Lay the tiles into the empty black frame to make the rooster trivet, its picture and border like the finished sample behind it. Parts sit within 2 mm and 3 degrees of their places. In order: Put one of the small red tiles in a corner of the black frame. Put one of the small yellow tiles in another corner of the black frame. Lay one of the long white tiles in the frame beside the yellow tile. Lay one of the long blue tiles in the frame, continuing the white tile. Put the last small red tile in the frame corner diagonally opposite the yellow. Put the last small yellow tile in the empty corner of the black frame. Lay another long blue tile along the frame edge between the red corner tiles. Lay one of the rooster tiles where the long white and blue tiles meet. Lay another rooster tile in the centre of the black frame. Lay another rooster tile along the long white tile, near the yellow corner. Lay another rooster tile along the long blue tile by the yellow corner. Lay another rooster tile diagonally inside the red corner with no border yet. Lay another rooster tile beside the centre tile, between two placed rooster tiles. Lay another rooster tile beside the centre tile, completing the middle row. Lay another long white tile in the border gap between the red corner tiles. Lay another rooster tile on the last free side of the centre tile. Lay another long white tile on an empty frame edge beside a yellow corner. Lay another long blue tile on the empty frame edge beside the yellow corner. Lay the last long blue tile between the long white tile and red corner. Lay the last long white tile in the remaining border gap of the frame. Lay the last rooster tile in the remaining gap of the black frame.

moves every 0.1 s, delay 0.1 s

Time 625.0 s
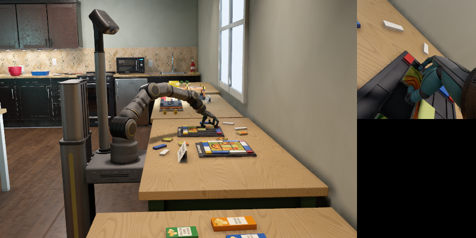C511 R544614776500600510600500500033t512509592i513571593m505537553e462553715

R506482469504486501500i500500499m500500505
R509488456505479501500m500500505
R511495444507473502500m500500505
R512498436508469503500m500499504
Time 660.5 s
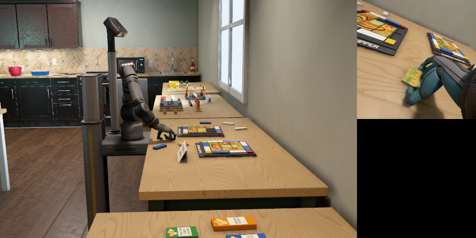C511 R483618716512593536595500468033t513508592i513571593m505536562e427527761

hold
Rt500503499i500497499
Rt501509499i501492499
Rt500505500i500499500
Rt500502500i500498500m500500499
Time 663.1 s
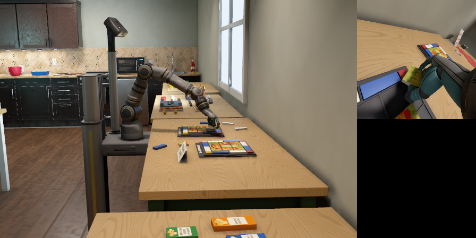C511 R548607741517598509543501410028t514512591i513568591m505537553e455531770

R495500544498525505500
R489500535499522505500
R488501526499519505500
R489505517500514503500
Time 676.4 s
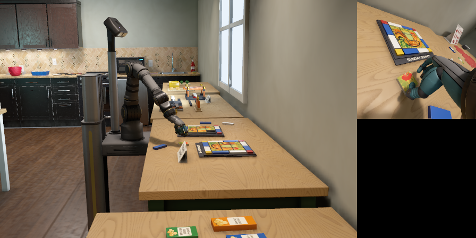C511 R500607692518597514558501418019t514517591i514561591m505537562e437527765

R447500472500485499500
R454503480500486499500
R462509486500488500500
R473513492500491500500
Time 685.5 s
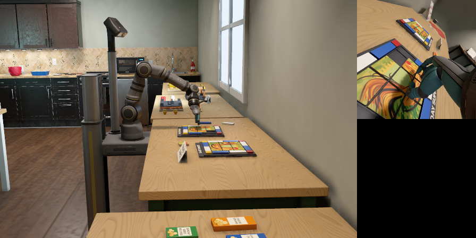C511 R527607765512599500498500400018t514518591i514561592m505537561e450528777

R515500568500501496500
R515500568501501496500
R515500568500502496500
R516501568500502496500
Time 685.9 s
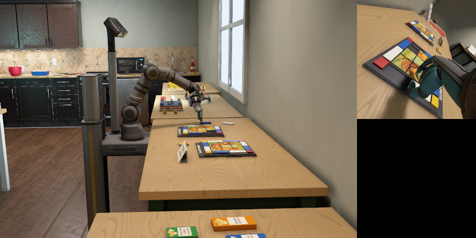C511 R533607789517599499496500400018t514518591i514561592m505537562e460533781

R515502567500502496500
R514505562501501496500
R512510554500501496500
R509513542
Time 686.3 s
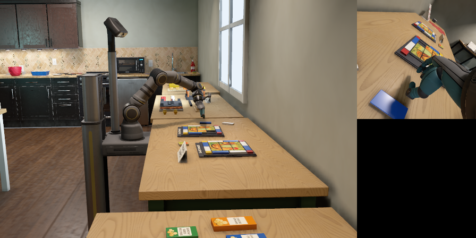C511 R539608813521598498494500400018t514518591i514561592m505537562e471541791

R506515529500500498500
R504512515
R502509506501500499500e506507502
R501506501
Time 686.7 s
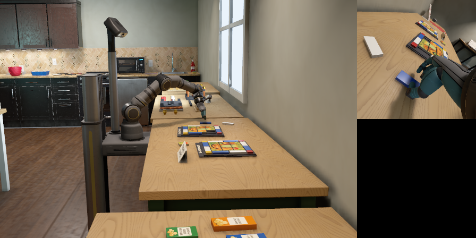C511 R541612825524597498493499400018t514518591i514561592m505537562e475549799

hold
hold
R500501499
hold
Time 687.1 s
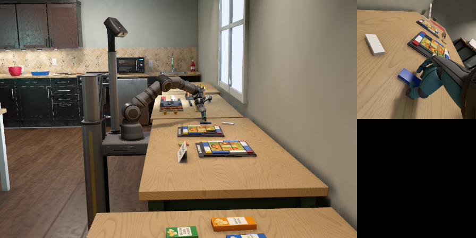C511 R542614826524597498493500400018t514518591i514561592m505537562e476550798

R500500499
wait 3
R500499498
hold
hold
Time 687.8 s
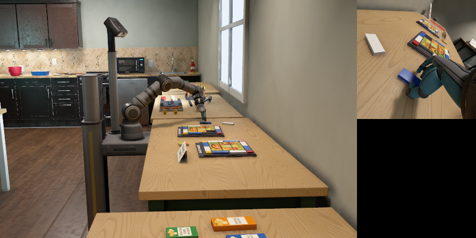C511 R542614825524597498493500400018t514518591i514561592m505537562e476550798

hold
R499505498
R499509498
R499512498
R500510499500501500500
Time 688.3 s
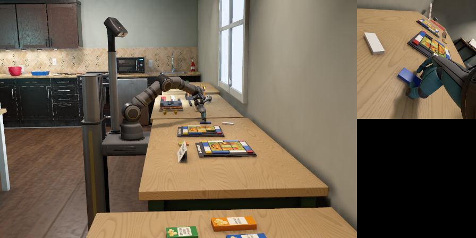C511 R541616825524597498493500400018t514518591i514561592m505537562e476550798

R500506499
hold
hold
hold
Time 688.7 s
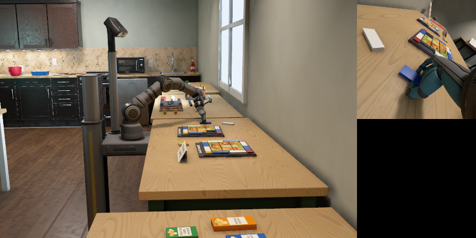C511 R541618825524597498492500400018t514518591i514561592m505537562e477551798

Rt500506500i500494500
Rt500511500i501489500
Rt500502499i500498499
Rt500503498i500498498m500500497
R500499499
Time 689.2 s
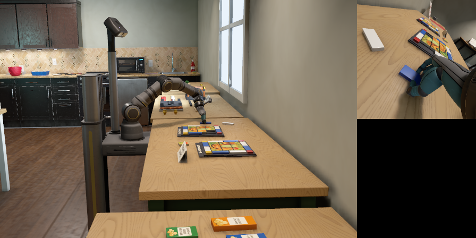C511 R541618825524597498492500400013t514522591i514557592m505537562e477551798

R500496499t501504498i501496498
R500490495m500500497
R501483488500499501500t501504499i501495499
R501478476500498503500t500504499m500500497
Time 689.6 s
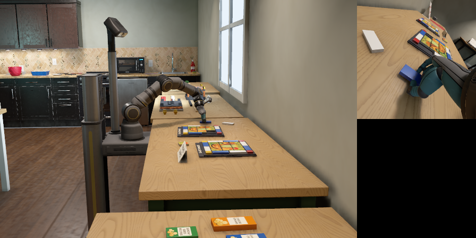C511 R541617824524597498492500400012t515522590i515557591m505537558e477550798

R501477462500498505500m500500497
R501479449500498507500
R501483438500497508500
R501488435501497509500m500500498e487482468
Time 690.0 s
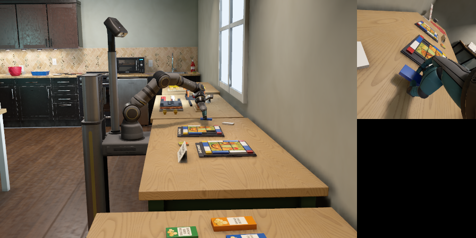C511 R541609811518598499495500400012t514522590i515557592m505537555e473544791

R501494437501497508500e489486471
R501500448500497507500
R500505462
R500508476499499503500m500501499
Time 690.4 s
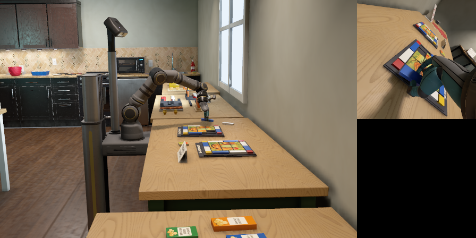C511 R541608790509600500499500400012t514522590i515557592m505537554e469539781

R500508488
R501506495500500501500
hold
R500502500
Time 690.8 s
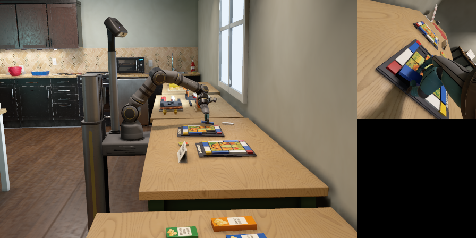C511 R541610786507600500499500400012t514522590i515557592m505538553e469538779

hold
R500500500
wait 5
R499502499500501500500
R499505499500503500500
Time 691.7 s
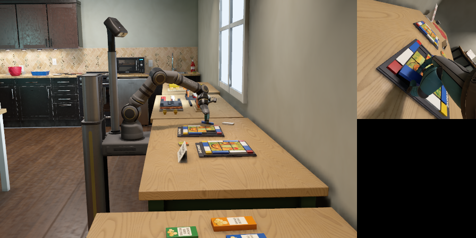C511 R541611786507600500499500400012t514522590i515557592m505538553e469538779

R499507499
R500507500
R500506500
R500505500
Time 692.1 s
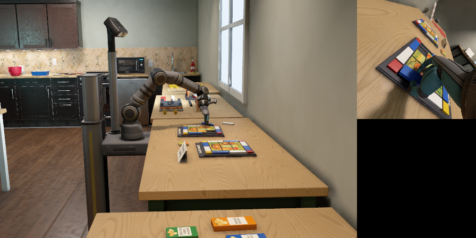C511 R541613786507600500497500400012t514522590i515557592m505538553e470539780

hold
hold
hold
R500500499t500503499i500497498
Rt500501500i500499500
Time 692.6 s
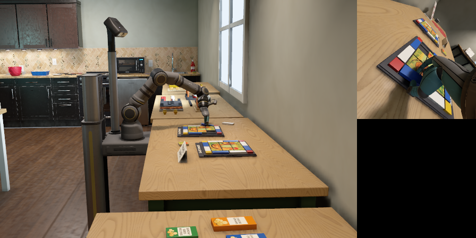C511 R541614786507600500497500400012t514522590i515557592m505538553e470540780

R500499499t500499500i500501500
R500496499t500498500i500501500
R500491499t500498500i500502500
R500486500500499500500t500497500i500502500
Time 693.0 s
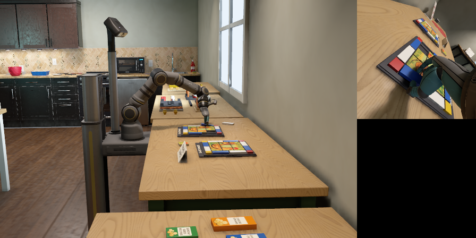C511 R541614786507600500497500400014t514521590i514558592m505538553e470539780

R502483501500496500500i500503500m500499502
R504483503500491500500m500499506
R508488506500484501500m500499507
R512493509500476502500m500499506
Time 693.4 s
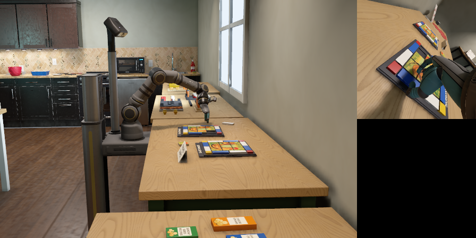C511 R541609786507600500501500400018t514518590i514561592m505537555e468538780

R515498511500469502500m500500504
R517500513500465502500
R518500514499462502500m500501502e494496492
R518500515499461502500
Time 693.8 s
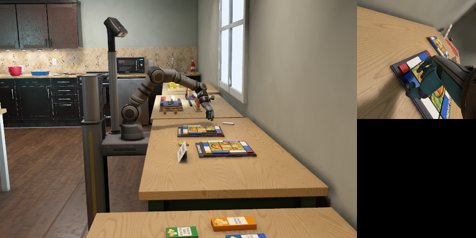C511 R546607790504600502534500406018t514518590i514561592m505536561e466536779

R519499515499461501500
R519499515499461501500
R518499515499462501500
R518500515498462501500
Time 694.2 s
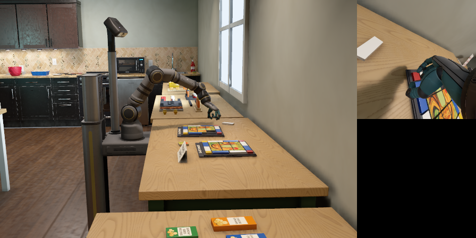C511 R553607796501600501574500432018t514518590i514561592m505537562e465536776

R518500515498461501500
R519500515498461500500
R519500515499461500500e512511480
R518499514498461500500
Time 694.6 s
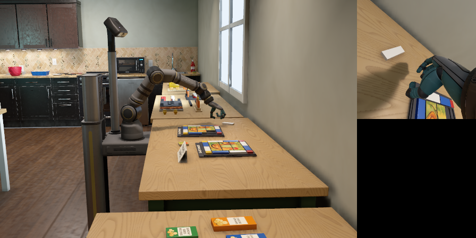C511 R559607801499600499596500473018t514518590i514561592m505537562e466537773

R518499514498461500500
R518499514498461499500
R518500515499461499500
R518500514498461499500
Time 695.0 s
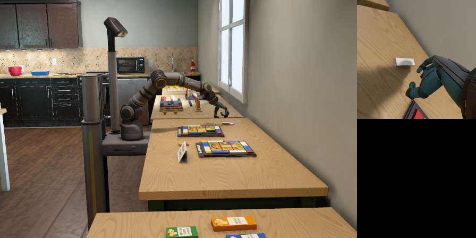C511 R565607807500600496598500520018t514518590i514561592m505537562e472543765

R518500514498461499500
R518500514498462499500
R517505513499464498500
R514511512499468498500
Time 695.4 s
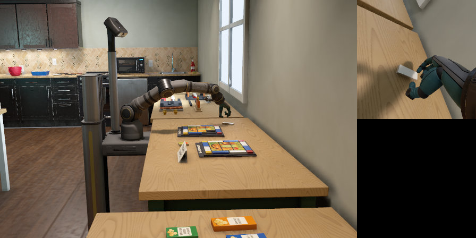C511 R572607812503600494578501562018t514518590i514561592m505537562e482556760

R511515509500475498500
R507516506499483499500
R504513503500490499500
R501510501
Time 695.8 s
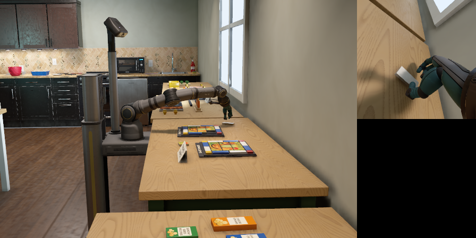C511 R576611815507600496554500584018t514518590i514561592m505537562e489568764

R500505500
R500503500
hold
hold
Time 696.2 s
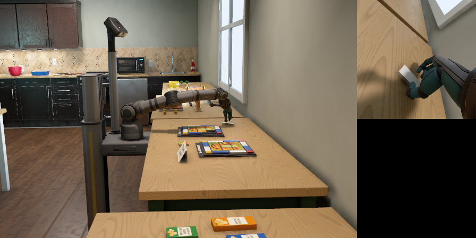C511 R577614816508600496550500586018t514518590i514561592m505537562e490570765

hold
R500504500
R500509500
R500512500
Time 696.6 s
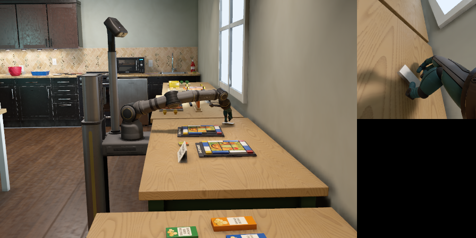C511 R577615816508600496550500586018t514518590i514561592m505537562e490570765

R500510500
R500506500
hold
hold
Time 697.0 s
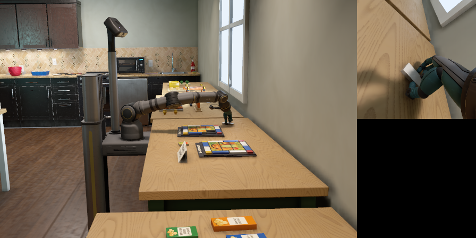C511 R577619816508600496550500586018t514518590i514561592m505537562e490571764

hold
Rt500503500i500497500
Rt500508500i500491500
Rt500506500i500496500
Rt500503499i500498499m500500499
Rt500503498i500497497m500500497
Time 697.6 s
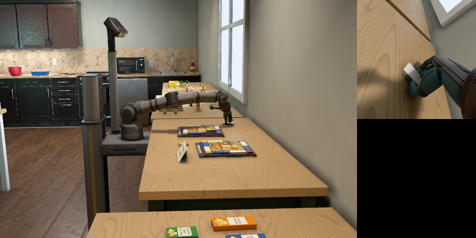C511 R577619816508600496550500586012t514522591i514557592m505537562e490571764

R500497499i501497498
R500493498t501504499i501496499m500500497
R497486492500499500500m500500497e498497494
R492480484500497500500
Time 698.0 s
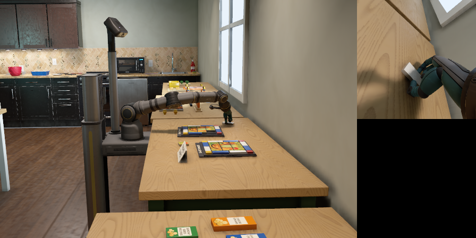C511 R577618816508600496550500586012t514522590i514557591m505537559e490571764

R486477469500494500500t500504499i500495499m500500497
R479477455500491500500i500495498
R474481442500489501500
R470485434500487501500t500505498m500500498
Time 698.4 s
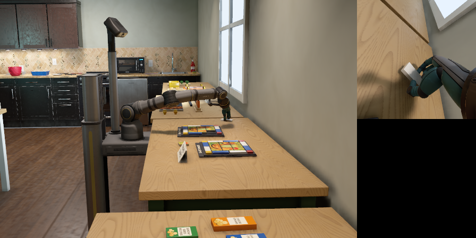C511 R573611807508600496545500589012t514522591i514557592m505537556e487568756

R467491430500486501500e473501453
R466496428500486500500
R466499427500486500500m500501498
R467500427500485500500
